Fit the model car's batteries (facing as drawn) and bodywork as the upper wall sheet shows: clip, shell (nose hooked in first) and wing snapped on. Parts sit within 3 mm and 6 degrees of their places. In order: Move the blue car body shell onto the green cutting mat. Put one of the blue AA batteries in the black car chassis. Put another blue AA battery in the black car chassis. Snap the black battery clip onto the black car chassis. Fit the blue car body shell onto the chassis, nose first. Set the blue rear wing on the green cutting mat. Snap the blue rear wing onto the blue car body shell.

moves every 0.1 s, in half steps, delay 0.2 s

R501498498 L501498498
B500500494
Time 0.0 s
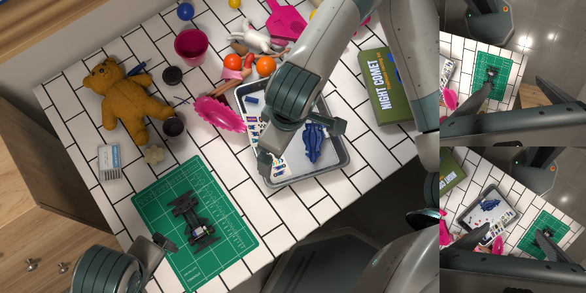C571 R517712327500600500447500415128e566657395 L452707259500600500447500415128e435652177

B500500480
B500500462
B500500448
B500500441
L504498501 B500500441
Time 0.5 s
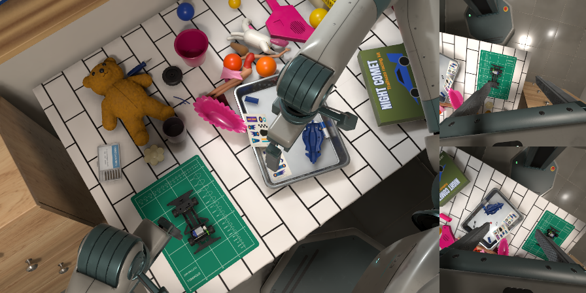C571 R524711332500600500441500420128e575657395 L454707269500600500441500419128e432652185

B500500448
B500500462
B500500481
hold
hold
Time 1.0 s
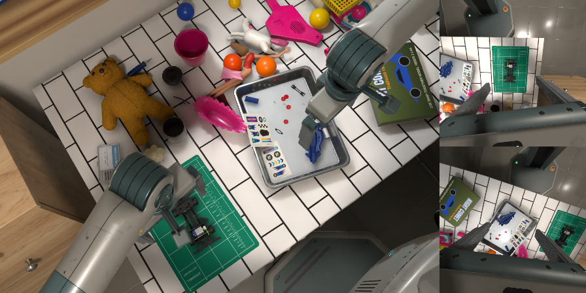C571 R543711341500600500427500431128e606657393 L463707292500600500427500431128e425652215

hold
hold
hold
R502518501501508498460
R502540501502518497460
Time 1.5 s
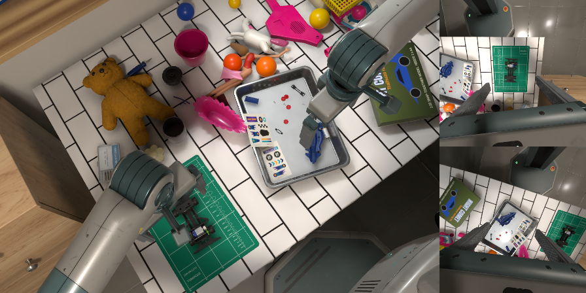C571 R543711341500600500427500432128e607657393 L462707292500600500427500431128e425652217

R500564503501530496460
R501574506504536495460
R501580506504540495469
R501582506504540495500
R501582506504542495500
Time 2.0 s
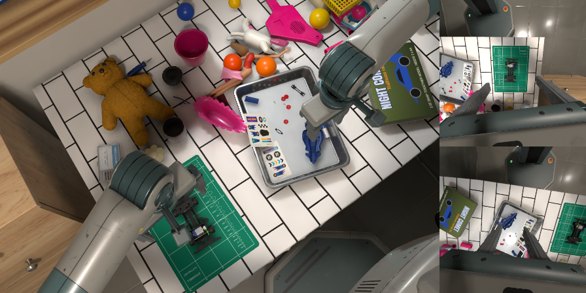C571 R542723342503600501416503446057e606661394 L462707292500600500427500431128e425652217

R501582506505542494500
R501580506506540495500
R499582504506540495500
R501580506507540498500
R501578506507540498500
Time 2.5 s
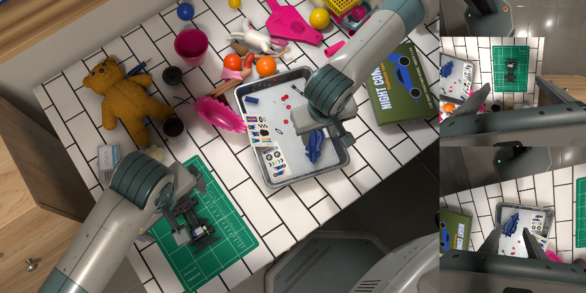C571 R542742343509600503403509476057e601670396 L462707292500600500427500431128e425652217

R502570504507534498500e483536502
R500558503505526496500
R502534501504516498500
R502516501
hold
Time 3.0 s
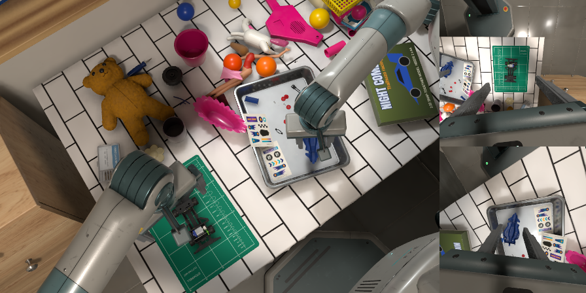C571 R542758344513599504401513502057e597679397 L462707292500600500427500431128e425652217

R501498498
hold
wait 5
R503496500
hold
hold
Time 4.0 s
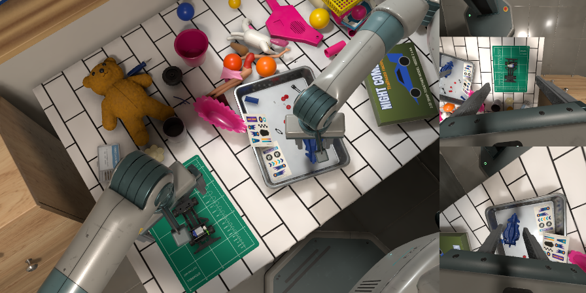C571 R542759344513599505401513504057e596680397 L462707291500600500427500431128e425652217

hold
R504522498503500502500
R507544500504500505500
R509558502
R508554503
R506542502502500501500
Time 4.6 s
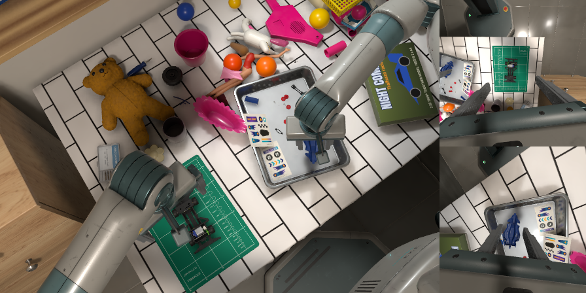C571 R543762344512599506401512504057e597682397 L462707291500600500427500431128e425652217

R504528501
R503514500
R501506498
hold
hold
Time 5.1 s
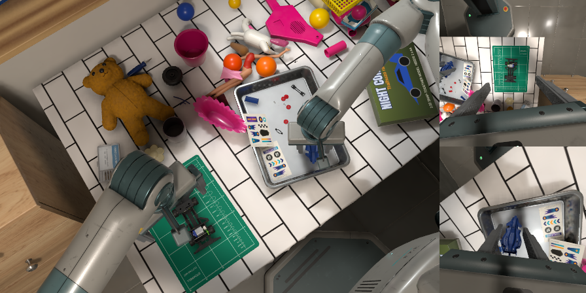C571 R544771345511599507401510504057e598688397 L462707292500600500427500431128e425652217

hold
R501498498500500500460
R501498498500500500460
R501498498500500500460
R500498500500500500490
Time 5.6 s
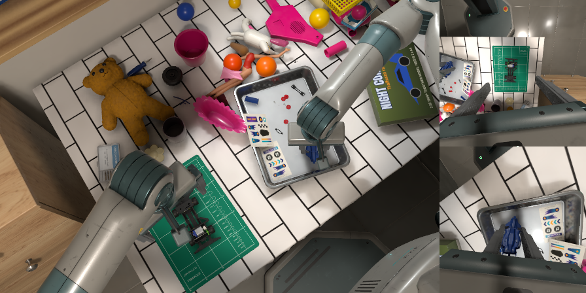C571 R544771345511599507401510504042e598688397 L462707291500600500427500431128e425652217

R500498500500500500490
R501498498500500500490
R501498498500500500490
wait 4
R500474497499500502500 L507500508508500493460
R496450495498498503500 L512504517514500485460
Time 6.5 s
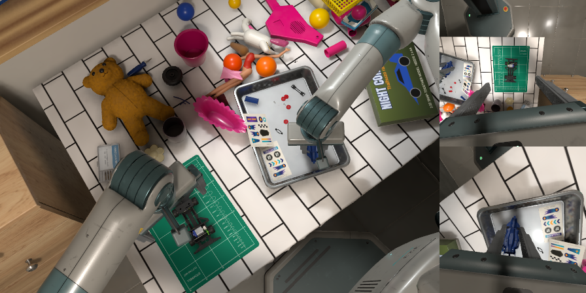C571 R544771345511599507401511504036e597688397 L462707291500600500427500431128e425652217

R489434491490494513500 L517506523521500479463
R484436488483488519500 L519506525524500476500
R479444484475484526500 L520504526525500474500
R475448483471482531500e582498502 L522504527526500472500
R469452481470482532500e580500501 L521504529526500472500
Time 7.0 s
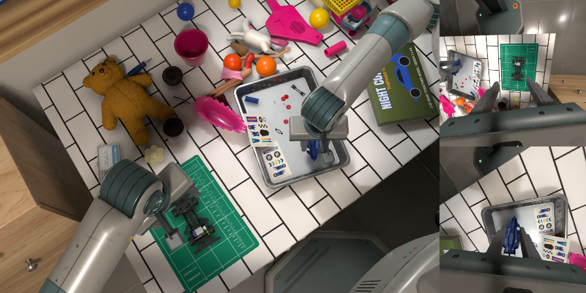C571 R542761344504600502400504500036e602684398 L465709295511599510428515432076e423658213

R463452482472482534500e576506500 L519504527526500472500
R459454478473482535500 L519502527526500472500
R457456480474482538500 L519502527526500472500e492546461
R457456477475482539500 L519502527526500472500
R457456480475482539500 L520502526526498472500
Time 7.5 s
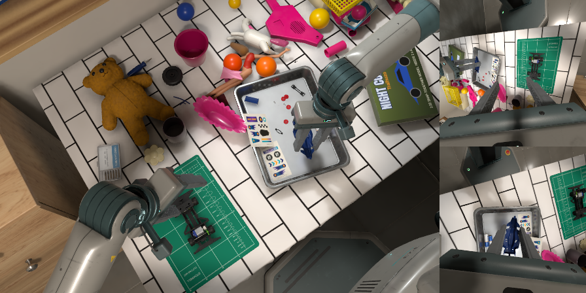C571 R534751340482596480403479488036e619684398 L469710302531590529434543438076e420668204

R456456479478484539500 L520502526526500472500
R456456479477484540500 L519500525526500472500
R456454479478484541500 L518500526526500472500
R457454480478486541500 L516500525526500472500
R459452481480488543500 L516500525526500472500
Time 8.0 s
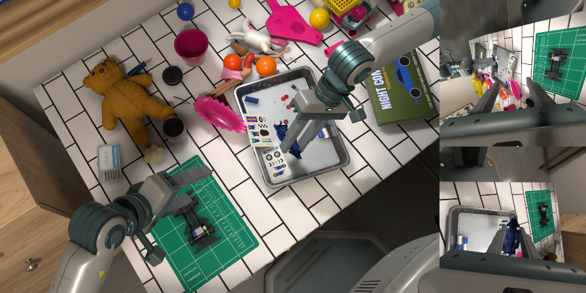C571 R524741335460582459416450482036e629690397 L473711308549574546446567449076e419679197

R459452481480488543500 L517498523526500472500
R459452481481490544500 L517498523526498472500
R459452481481490544500 L517498523528498474500e504552488
R461452482483492545500 L516498525528500474500
R461450482483492545500 L514496524526500472500
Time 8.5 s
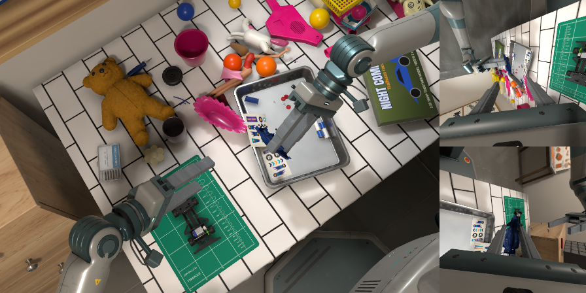C571 R515731331442558443438423484036e635698395 L477711314562552558462585464076e419691192

R462450484483494545500 L513496523526500472500
R462450484483494545500 L514498521526500472500
R462450484485496546500 L514498521526500472500
R462448484485498546500e475584480 L513496523526498472500
R464450485485500542500 L511498521524498476500e524600518
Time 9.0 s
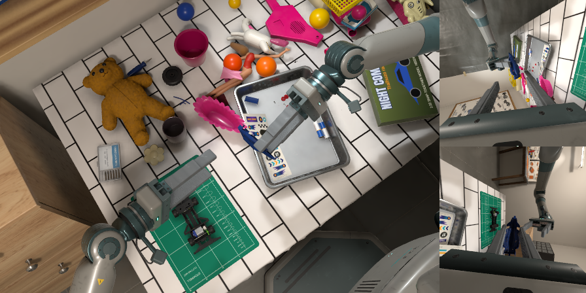C571 R506720328431529434468405492036e634712394 L480710319571525566481597483076e421705191

R468456486488500536500 L511498519520498477500e527598518
R480470490492500524500 L509498512514500485500e521574516
hold
hold
hold
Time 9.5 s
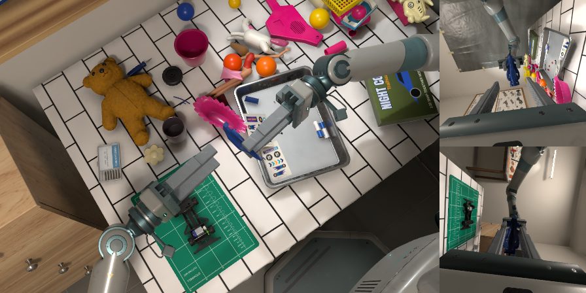C571 R498711325427501431497400501036e628728389 L482710324573501569499600499076e425724194

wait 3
R501498498
hold
L504498498
L505498496
hold
L504498498
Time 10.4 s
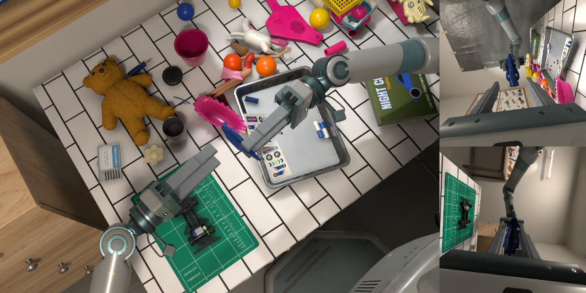C571 R498710325427500431499400502036e628729389 L482710324573500569500600500076e425725194

hold
hold
L516498512501500498500e505520519
L529500525502500497500e509536535
L543500536502500494500
L547498541
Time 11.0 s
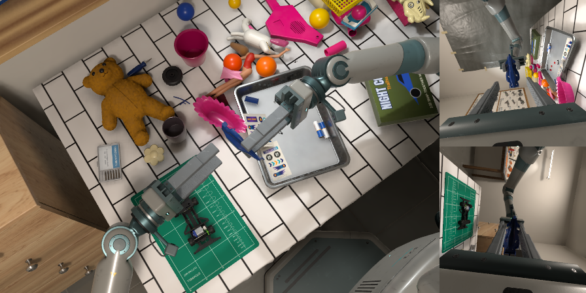C571 R498710325427500431499400502036e628729389 L484710325573500569500600500076e426726195

L543496536502500497500
L534496528
L524498518
L517498513500498500500
L511498509
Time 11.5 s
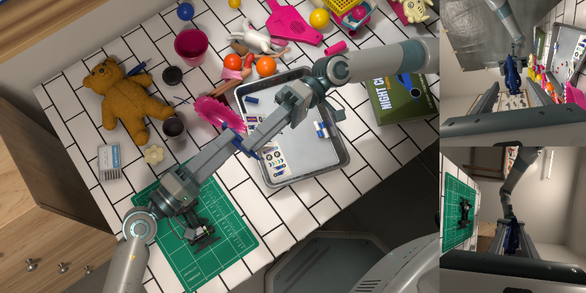C571 R498710325427499431499400502036e628729389 L492710333573496569503600502076e427731205

hold
L503498500
hold
hold
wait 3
L500500497
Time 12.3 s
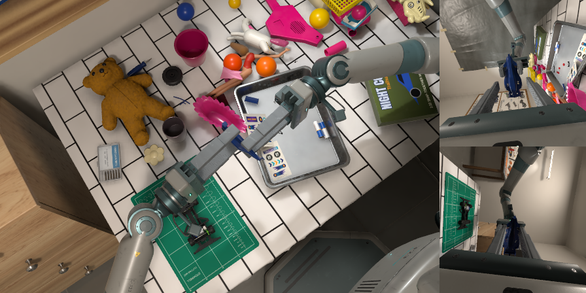C571 R498710325427499431499400502036e628729389 L494710334572496569503600502076e427731207

hold
hold
hold
L501498498500500500472
hold
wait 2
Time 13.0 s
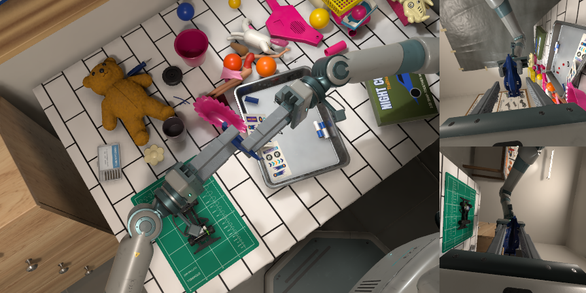C571 R498710325427499431499400502036e628729389 L494710334572496569503600502059e427731207

hold
hold
R501498498500500500524
hold
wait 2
R511498506
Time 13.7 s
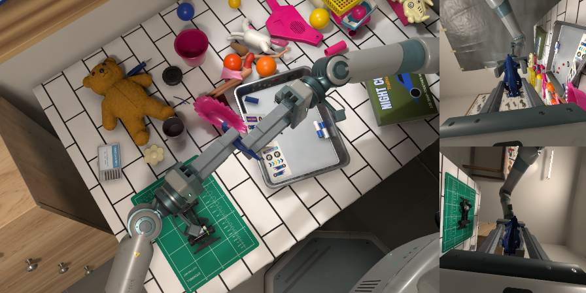C571 R498710325427499431499400502060e628729389 L494710334572497569503600502050e427731207

R527498524
R548500542502500497500 L493502492499500502497
R565504560508500493500 L482506481495500504500
R570506564515500487500 L475518473487500510500
R565510563523500477500 L478532476479500517500
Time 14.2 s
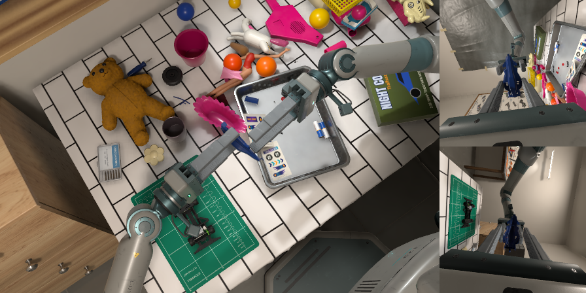C571 R503710330427501432498400501060e633729388 L493711334572497569503600501051e427731207

R559512561529500469500e550408513 L485546483472500524500e473418489
R556514561531500466500e536410512 L492552491466500527500
R555516563533498467500e527418511 L495554494464498528500
R555516563533498467500e520434507 L496554495464496528500
R556516566533500467500 L498554496465496529500
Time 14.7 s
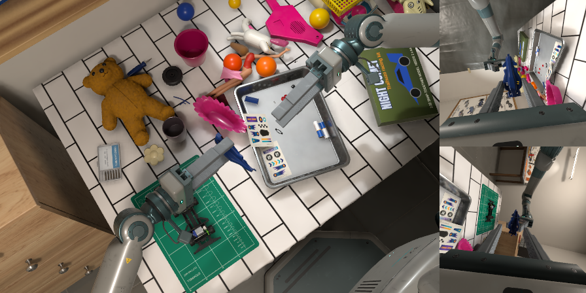C571 R517713344430527434479404483060e647714389 L489719330571520568488598483051e422718202

R557516564534500466500 L498554496465498529500
R556516566534500466500 L498554496464498530500
R556514566531500466500 L495554496464496530500
R556514566531500466500 L495552496464494530500
R557514567533500467500 L495552494465494529500
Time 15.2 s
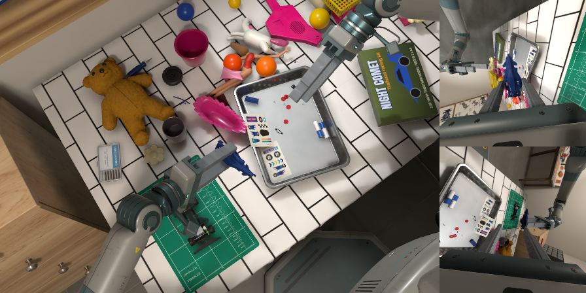C571 R529717359441559445456420460060e651701390 L489732330561552559469585457051e419701208

R557512567534498466500 L495550494465494529500e502442567
R559510568534498466500 L493550492467494530500e508444572
R559510568532500464500 L495550494467494530500e511444577
R559510568533500467500 L493550492467494530500e517456583
R557510567533498467500 L493548492467494530500e521456587
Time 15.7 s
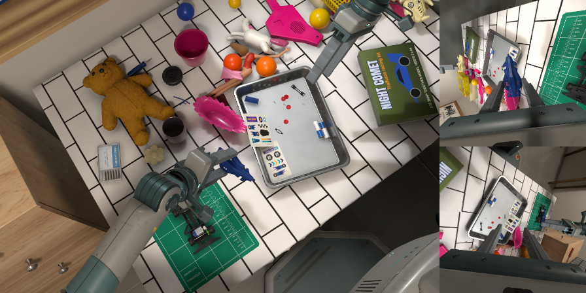C571 R542720375460584462439445443060e649693392 L487744329545578544455562436051e419688222

R559508568534498466500 L493546492467494530500e524462590
R560508566532498464500 L492546491467494533500
R560506566532500464500 L493546490467494533500
R555506563530500468500 L493544490468492531500
R549504558526500472500 L493546490468492531500
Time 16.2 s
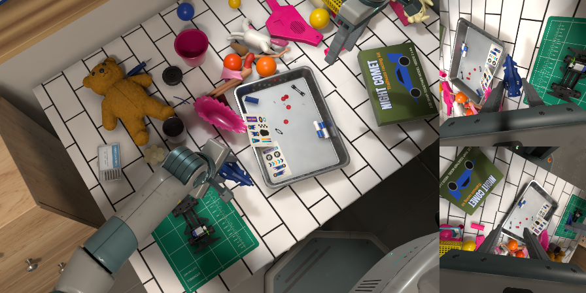C571 R556723390484597485429478433060e646688393 L486755328523595524447532421051e423678240

R537502541520498480500e498468499 L492546491474494528500
R521500521e501474498 L492550494480496523500
Re501480498 L496548495489498514500
L498540496495498506500
L500530497
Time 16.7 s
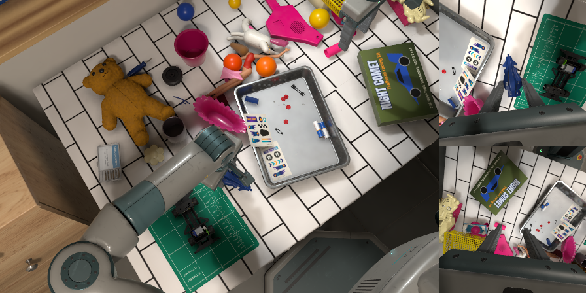C571 R564724401500600500427500431060e645683393 L484766326502600504447504415051e431675259

L500520497
L501510498
L501504498
hold
hold
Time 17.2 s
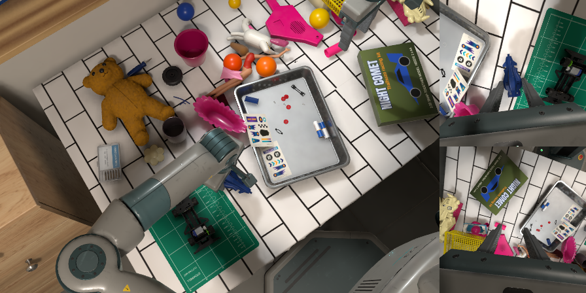C571 R564724401500600500427500431060e645683393 L484772326500600502448502415051e433678262

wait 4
R498498496
hold
hold
hold
L500498497500500500519
hold
hold
